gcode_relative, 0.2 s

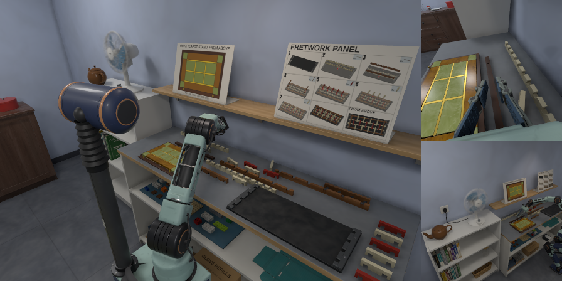R 572 484 51, 5 79 -61, 99 2 11, 24. Base. Camera -286 -521 694, 63 64 -43, 70 -72 -4

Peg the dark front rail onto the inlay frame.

G91 G1 X0.6 Y1.9 Z-14.4 A0.0 B4.1 C-0.2 S24.4
